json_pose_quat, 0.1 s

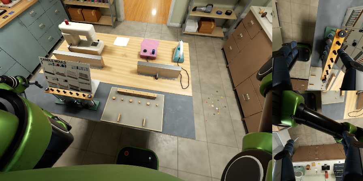R 233 -341 1588, 0 0 -100, 100 0 0, 126, tips 0 -75 146, 12 74 147, -12 74 147. L 335 704 1126, -1 1 -100, 100 7 -1, 109, tips 0 63 146, 12 -63 147, -12 -63 147. Base. Head 10 59. Camera 100 13 1769, 51 9 -86, 18 -98 0
{"right": {"position": [0.233, -0.341, 1.588], "rotation": [0.000, -0.707, -0.707, 0.002], "gripper": 0.126, "thumb": [0.000, -0.075, 0.146], "index": [0.012, 0.074, 0.147], "middle": [-0.012, 0.074, 0.147]}, "left": {"position": [0.335, 0.704, 1.126], "rotation": [0.006, -0.682, -0.731, 0.002], "gripper": 0.109, "thumb": [0.000, 0.063, 0.146], "index": [0.012, -0.063, 0.147], "middle": [-0.012, -0.063, 0.147]}, "base": [0.000, 0.000, 0.000], "head": [0.182, 1.026]}

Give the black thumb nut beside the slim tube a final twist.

{"right": {"position": [0.234, -0.341, 1.587]}, "left": {"position": [0.305, 0.691, 1.115], "rotation": [0.005, -0.683, -0.731, 0.007], "gripper": 0.110, "thumb": [0.000, 0.064, 0.145]}, "head": [0.181, 1.026]}
